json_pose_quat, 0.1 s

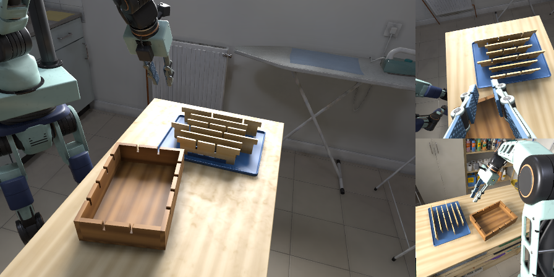R 467 278 327, -27 41 -87, 78 63 5, 28. Base. Camera 1133 -161 699, -59 56 -59, 65 76 7
{"arm": {"position": [0.467, 0.278, 0.327], "rotation": [0.218, -0.412, -0.875, -0.131], "gripper": 0.028}, "base": [0.000, 0.000, 0.000]}

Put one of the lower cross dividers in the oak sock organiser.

{"arm": {"position": [0.465, 0.324, 0.307], "rotation": [0.189, -0.288, -0.935, -0.085]}}
